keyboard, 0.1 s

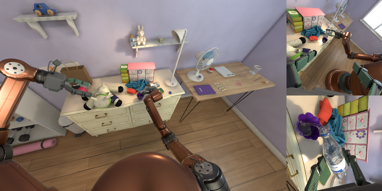R 58 690 659, -15 55 82, -28 -82 50, 59. L -307 405 377, 72 66 23, 51 -28 -81, 138. Camera 789, 0 77 63, 100 0 0

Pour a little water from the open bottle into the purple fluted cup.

R> x8
